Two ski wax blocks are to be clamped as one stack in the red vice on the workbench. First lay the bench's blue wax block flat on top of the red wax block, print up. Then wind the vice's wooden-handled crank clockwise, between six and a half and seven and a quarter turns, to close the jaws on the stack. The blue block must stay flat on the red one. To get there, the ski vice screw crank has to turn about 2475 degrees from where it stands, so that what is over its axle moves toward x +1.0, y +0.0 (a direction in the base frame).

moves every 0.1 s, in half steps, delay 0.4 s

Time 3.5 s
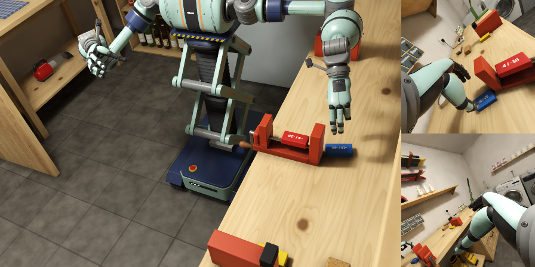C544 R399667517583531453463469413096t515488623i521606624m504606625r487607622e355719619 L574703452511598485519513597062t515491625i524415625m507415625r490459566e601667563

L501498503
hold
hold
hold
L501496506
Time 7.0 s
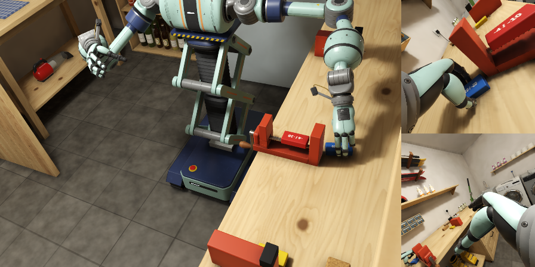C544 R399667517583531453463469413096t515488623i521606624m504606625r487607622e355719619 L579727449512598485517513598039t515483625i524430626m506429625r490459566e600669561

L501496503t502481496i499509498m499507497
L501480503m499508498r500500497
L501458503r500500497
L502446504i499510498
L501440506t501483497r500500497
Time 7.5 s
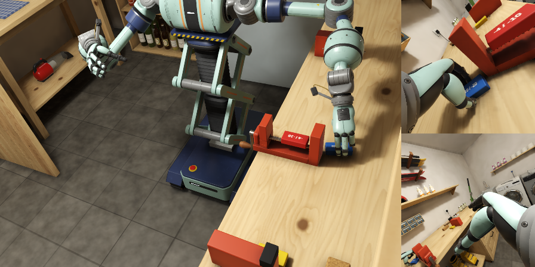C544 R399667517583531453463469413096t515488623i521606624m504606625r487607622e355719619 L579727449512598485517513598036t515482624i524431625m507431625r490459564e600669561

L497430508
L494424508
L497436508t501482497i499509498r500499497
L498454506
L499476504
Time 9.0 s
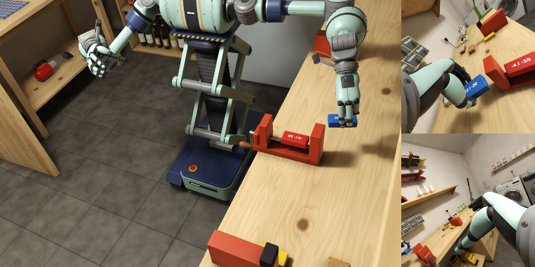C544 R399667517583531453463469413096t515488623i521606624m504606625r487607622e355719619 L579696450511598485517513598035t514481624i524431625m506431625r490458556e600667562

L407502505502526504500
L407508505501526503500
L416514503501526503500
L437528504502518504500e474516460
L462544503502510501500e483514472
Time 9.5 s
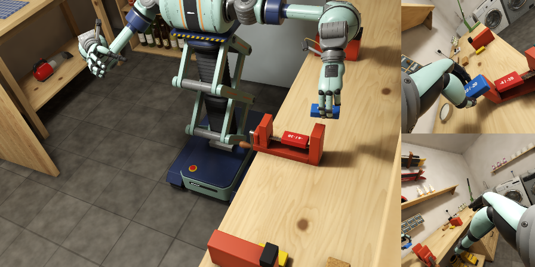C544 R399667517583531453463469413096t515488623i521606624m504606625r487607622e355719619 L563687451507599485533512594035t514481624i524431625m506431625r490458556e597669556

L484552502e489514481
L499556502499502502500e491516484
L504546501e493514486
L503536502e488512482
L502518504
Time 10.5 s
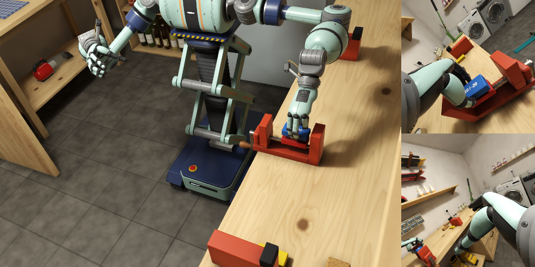C544 R399667517583531453463469413096t515488623i521606624m504606625r487607622e355719619 L545705450503599485548512587035t514481624i524431625m506431625r490458556e595672553

L508510496
L504508501
L503504502501500498500
hold
hold
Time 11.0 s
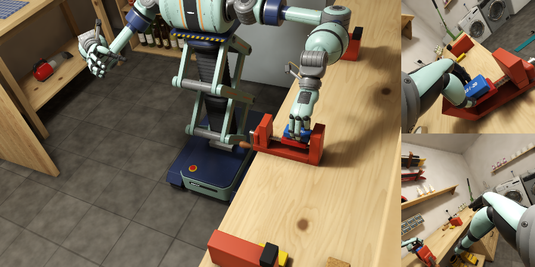C544 R399667517583531453463469413096t515488623i521606624m504606625r487607622e355719619 L546706449504599485547511588035t514481624i524431625m506431625r490458556e595672552

hold
L499498504501498498500
L499498504503498495500
hold
hold
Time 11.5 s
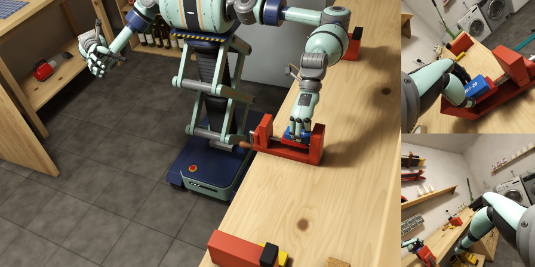C544 R399667517583531454463469413096t515488623i521606624m504606625r487607622e355719619 L547707449504599486547510588035t514481624i524431625m506431625r490458556e594673551

hold
hold
hold
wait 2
Lt501486497i499507498m500505498
Lt500495499i500502499m500502499
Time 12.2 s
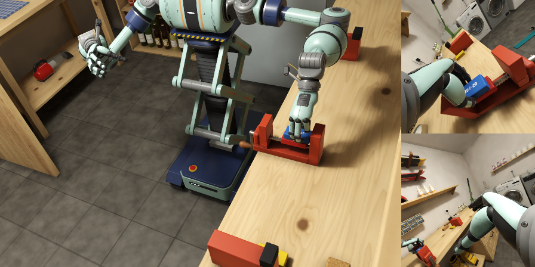C544 R399667517583531453463469413096t515488623i521606624m504606625r487607622e355719619 L546707449507599488546508588035t514481624i524431625m506431625r490458556e594673550

Lt500501500i500499500m500499500
hold
Lt500501500i500499500m500499500
Li500499500m500499500
Lt500502500i500497500m500497500
Lt500504500i500493500m500493500r500501503
Lt501503500r500501505
Lt501500500r500502506
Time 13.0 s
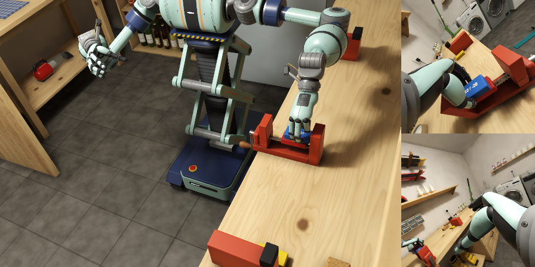C544 R399667517583531453463469413096t515488623i521606624m504606625r487607622e355719619 L546707449507599488546508588040t514484624i524430625m506429625r490458556e594673550

Lt501498500r500501506
L502500504r500501505
L503500507t500498500
hold
hold
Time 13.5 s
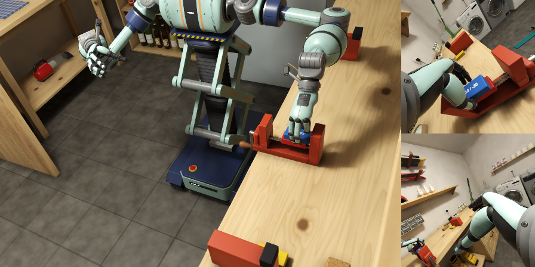C544 R399667517583531453463469413096t515488623i521606624m504606625r487607622e355719619 L546707449507599488546508588049t515486624i524423625m506423625r490459561e594673550

hold
Lt500497500i500504500m500503500
Lt500495500i500505500m500505500
Li500505500
Lt500496500i500505500m500505500
Lt500501500i500505500m500505500
Lt500499500i500501500m500501500
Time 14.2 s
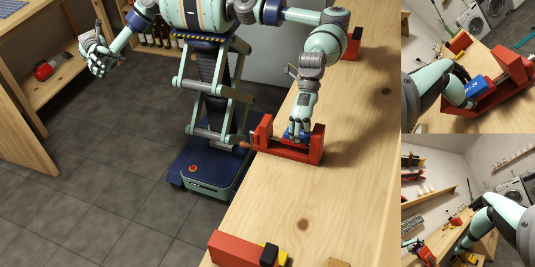C544 R399667517583531453463469413096t515488623i521606624m504606625r487607622e355719619 L547707450507599488546508588046t515484624i524423625m506423625r490460565e594673551

Lt500493499i499502499m500501499
Lt501486498i499503499m500502499r500500497
Lt501484497i499506499m500505498
Lm500506498
Lt501486497i499509499m500508498r500500497
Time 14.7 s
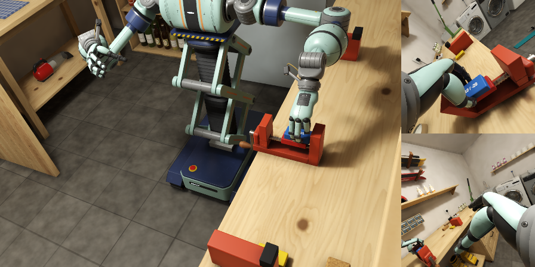C544 R399667517583531453463469413096t515488623i521606624m504606625r487607622e355719619 L547707450507599488546508588038t515482625i524429626m506429626r490460565e594673551

hold
Lr500500497
Lr500500497
hold
hold
Lt501483496i499509498m500508498r500499498
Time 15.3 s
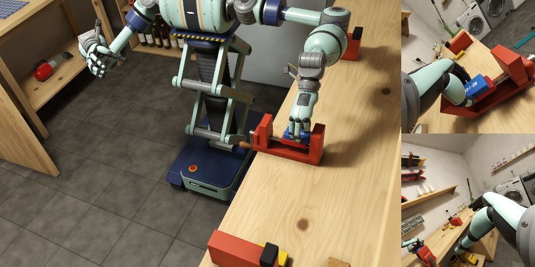C544 R399667517583531453463469413096t515488623i521606624m504606625r487607622e355719619 L547707450507599488546508588036t515479624i523429626m506428625r490460561e594673551

hold
Lt501482496
Lt501487497i500507498m500506498
Lt500496499i500502499m500502499
Lt500501500i500499500m500499500r500500501
hold
Li500499500m500499500
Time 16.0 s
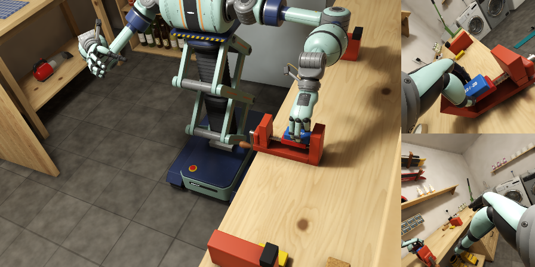C544 R399667517583531453463469413096t515488623i521606624m504606625r487607622e355719619 L547707450507599488546508588035t515479624i523429626m507429625r490459557e594673551

Lt500501500i500499500m500499500
Lt500503500i500497500m500497500
Lt500505500i500494500m500495500r500501502
Lt500503500i500496500m500496500r500501505
Lt500501500r500501506
Lr500500506
L502498504
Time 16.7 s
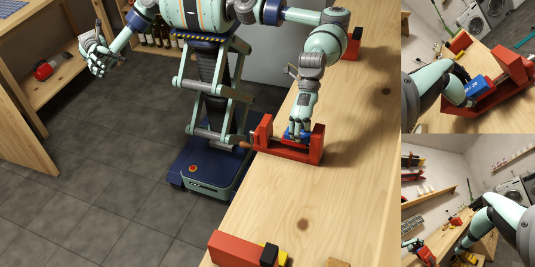C544 R399667517583531453463469413096t515488623i521606624m504606625r487607622e355719619 L547707450507599488546508588041t515482624i524426626m507426625r490459557e594673551

hold
Lr500500501
hold
hold
L502482504t500503500i500497500m500497500
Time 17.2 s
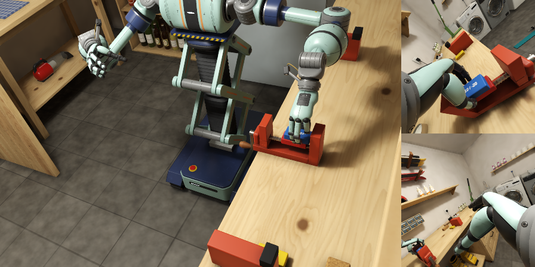C544 R399667517583531453463469413096t515488623i521606624m504606625r487607622e355719619 L547707450507599488546508588047t515484624i524422626m507422625r490460565e594673551

L499464504t500507500i500493500m500493500
L496458507t500507500i500493500m500493500
L485460512t500497500i500503500m500503500
L466454523t500494500i500505500m500505500
L447452532
L442456536t500495500i500504500m500505500
L445464535500502500500t500496500i500506500m500505500
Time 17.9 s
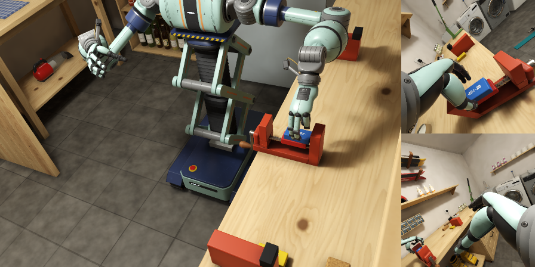C544 R399667517583531453463469413096t515488623i521606624m504606625r487607622e355719619 L546701450507599488546508588058t515490624i524417626m507417625r490460566e594672550

Re505500489 L455476528499512494500m500505500e471504464
L467490521497522486500t500496500i500506500m500505500
L469498520495528482500t500496500i500506500m500505500
L469502520496530481500t500496500i500506500m500505500
L469504520496530481500t500496500i500506500m500506500
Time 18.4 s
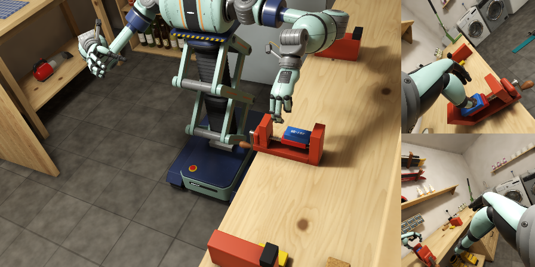C544 R399667517583531453463469413096t515488623i521606624m504606625r487607622e355719619 L532690458507599488547508588043t515482624i524424626m507424626r490460566e591673547

L468506519495530482500t500495500i500506500m500505500
L468506519495530482500t500495500i500506500m500506500
L469506520496532481500t500495500i500506500m500506500
L469506520496532481500t500495500i500506500m500506500
L469508520495530482500t500495500i500506500m500506500
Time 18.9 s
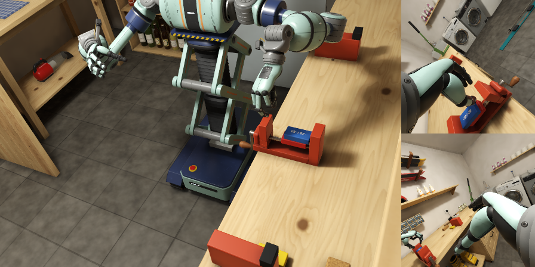C544 R399667517583531453463469413096t515488623i521606624m504606625r487607622e355719619 L523689462519596481568501573030t515477624i524433626m507432626r490460566e588673543

L471510519495530482500t500495500i500507500m500506500
L473512518496530481500t500495500i500507500m500506500
L473512518496530481500t500495500m500506500
L473512515495532479500t500495500i500504499m500505500
L476514515493530481500t500495500
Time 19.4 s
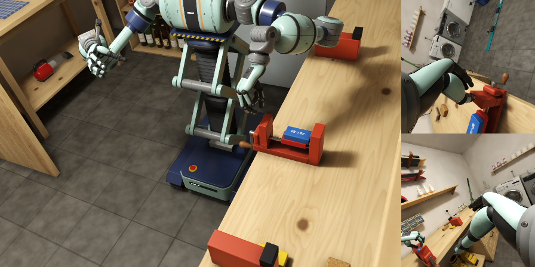C544 R399667517583531453463469413096t515488623i521606624m504606625r487607622e355719619 L514691467529591469586489550014t515470625i524442626m507441626r490460566e584674539

L477516513495530482500t499494500
L478520512496530481500t499494500
L479522510496530481500t500496499i499501500m499502499
L480522508496532481500t501492497i498504499m499504498r500500498e468508476
L480522508495532482500t501494497i499504499r500500497e470506477
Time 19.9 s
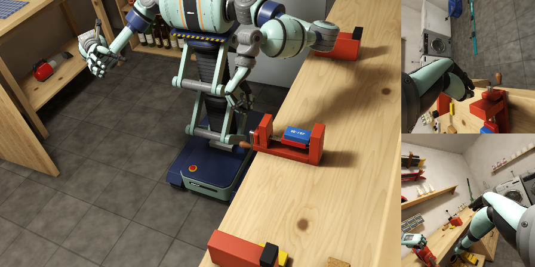C544 R399667517583531453463469413096t515488623i521606624m504606625r487607622e355719619 L507695470535582455593473524000t516463625i524450625m507449626r490460566e580675535

L480524508495530482500t500497499i500502499m500502499e471508478
L484526506496530481500i500502499r500500498
L484526502495530482500t500496499r500499498
L486532503495530482500
L486530503496530481500
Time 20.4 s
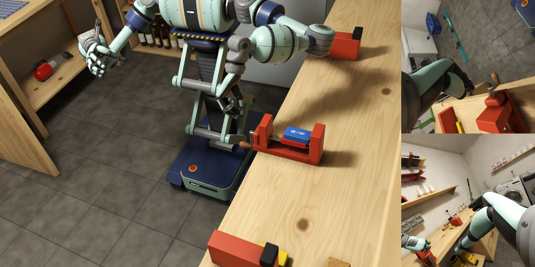C544 R399667517583531453463468413096t515488623i521606624m504606625r487607622e355719619 L500701472534574442590456497000t515458624i523450626m506450625r490460564e576676531

L486530503496530481500
L487530501493532481500
L487530501493532481500
L487532501496530481500
L487532501496530481500
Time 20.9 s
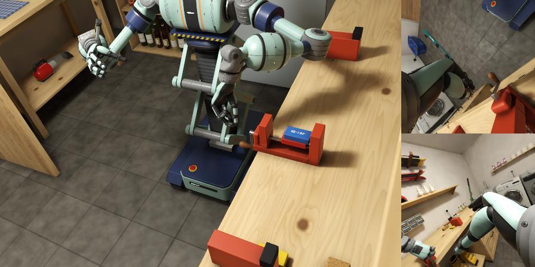C544 R399667517583531453463469413096t515488623i521606624m504606625r487607622e355719619 L496709471528565430576440474000t515459624i524450625m506450625r490459561e572679529

L487532501495530482500
L487530501495530482500
L487532501496530481500
L490532501495530479500
L493534500495532482500
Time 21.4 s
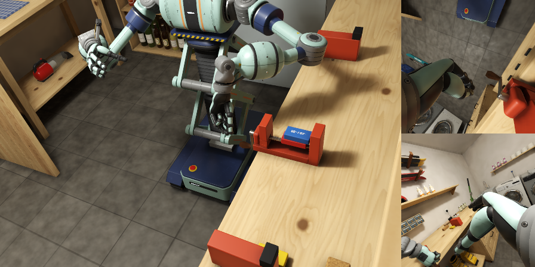C544 R399667517583531453463469413096t515488623i521606624m504606625r487607622e355719619 L491718471517558420552426458000t515459624i524450625m506450625r490459561e569681527

L493532500495532482500
L496530499495530482500
L498532499495530479500
L501532498495530479500
L503532499495530482500
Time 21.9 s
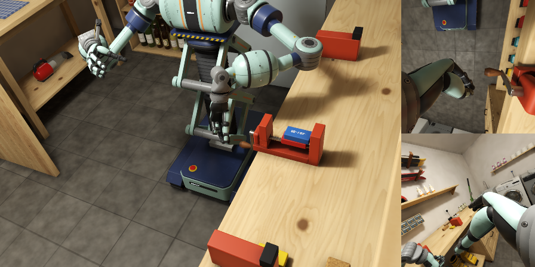C544 R399667517583531453463469413096t515488623i521606624m504606625r487607622e355719619 L487727470502552415524417450000t515459624i524450625m506450625r490459561e565684525

L504530501495530482500
L507528500496530481500e486504493
L508526498495528482500
L507524500496524485500
L506516502498514492500
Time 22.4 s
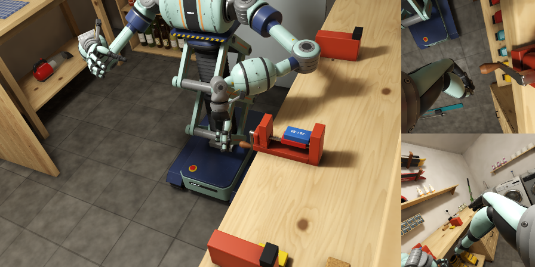C544 R399667517583531453463469413096t515488623i521606624m504606625r487607622e355719619 L486737469486549414492413451000t515459624i524450625m506450625r490459561e564687525

hold
hold
hold
hold
hold
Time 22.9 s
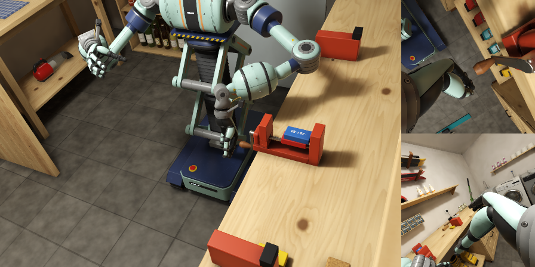C544 R399667517583531453463469413096t515488623i521606624m504606625r487607622e355719619 L487744468474549417469414459000t515459624i524450625m506450625r490459561e565687525

hold
hold
hold
L501498503
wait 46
L513498495
L524498485
L530498484
L529498486
L529498486
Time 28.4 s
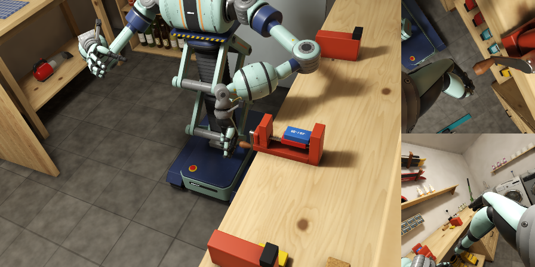C544 R399667517583531453463469413096t515488623i521606624m504606625r487607622e355719619 L487744468474550417469414459000t515459624i524450625m506450625r490459561e565687525

L527498489
L527498489
L527496496
L529490522
L530480552
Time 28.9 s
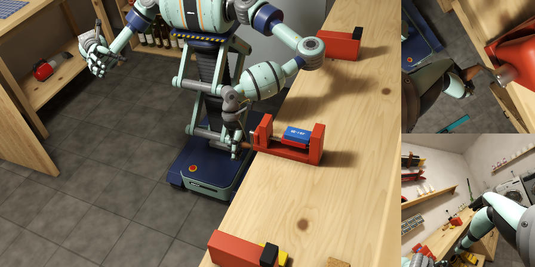C544 R399667517583531453463469413096t515488623i521606624m504606625r487607622e355719619 L494744463474550417469414458000t515459624i524450625m506450625r490459561e569686528

R502498504 L535462570i499503499m500504499r500500499
L537442573
L526416554t502485494i497510496m499509496
L512398525t503475488i494520492m498513492
L492396480t504470484i492525490m498516490r500499498
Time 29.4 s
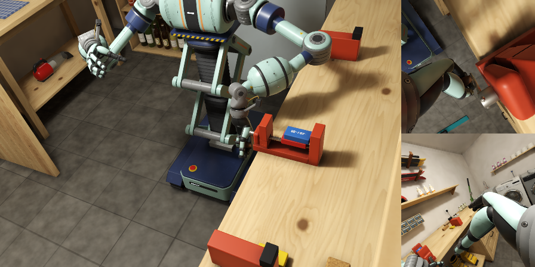C544 R399667517583531454463469413096t515488623i521606624m504606625r487607622e355719619 L502741467474549417469414459000t515460625i524450625m506450625r490459561e576684533

L469410445r500499497
L458432426t502476487m498511493e432490437
L455450417r499499498
L454474411498500499500i493516492m499505497r499499498
L452506410t501494498i496506497m501495502r499500500
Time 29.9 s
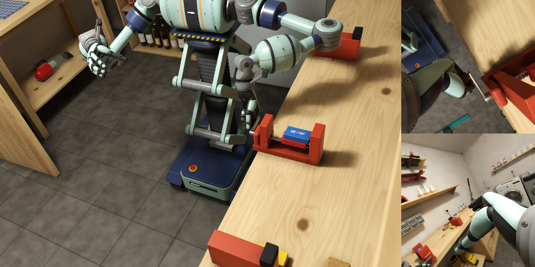C544 R399667518583531453463468413096t515488623i521606624m504606625r487607622e355719619 L507721477474549417470414459000t517453622i525448626m506456623r490459560e584677539

L457538418t503478488i494514493m499504497r500501501
L464566432i494517492m499505497r500500501
L478592461t502484493i495515494m500503500r500499498
L494606494t501493496i498511496m499498502
L518602538t500502500i501506498m500494505
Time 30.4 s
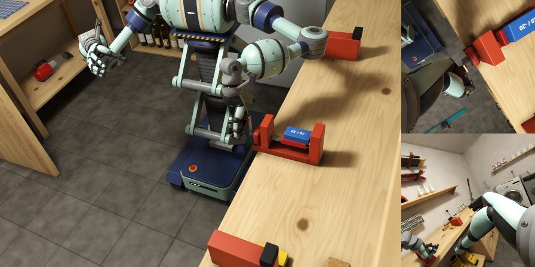C544 R399667518583531453463469413096t515488623i521606624m504606625r487607622e355720619 L496711455474549417469414459000t516450621i525450626m505461620r489457556e568676526

L534574568t500506501i503504499m499491506
L543554587t499506501r500501502
L547538592r501501503
L547510595t498499499i498505498m499494504r501502504
L547480595t500487494i496511496m499499501
